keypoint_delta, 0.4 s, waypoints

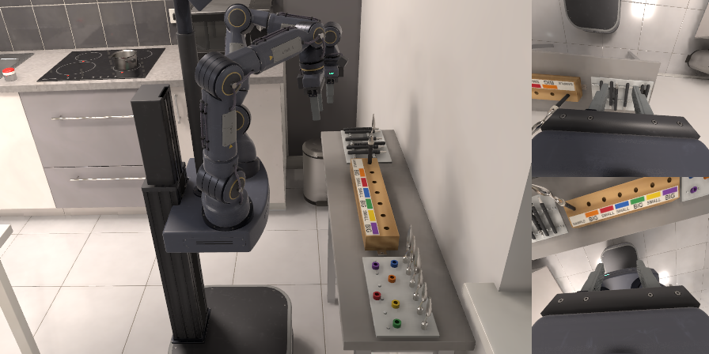R 119 611 1354, 10 99 -5, -20 -3 -98, 59. L 190 702 1678, -1 100 0, 5 0 100, 43. Base. Camera 916, -3 52 85, 100 5 0

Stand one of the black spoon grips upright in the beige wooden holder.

R525585394539491436531491506 L606589449501500475503500526 B500500500
